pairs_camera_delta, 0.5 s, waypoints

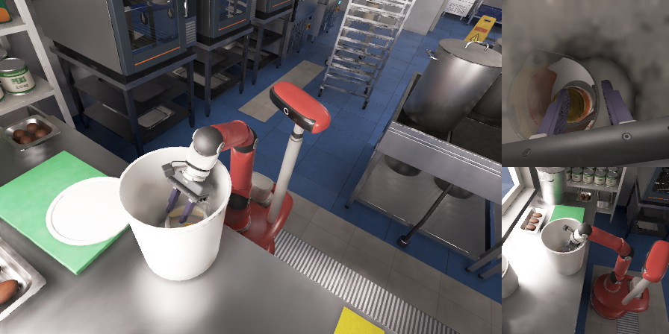R -203 127 772, -43 86 26, -78 -50 37, 42. Camera 829, 12 -70 -70

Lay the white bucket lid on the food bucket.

position x=+35 y=-104 z=-92 rotation rx=-15.9 ry=-7.7 rz=+5.6
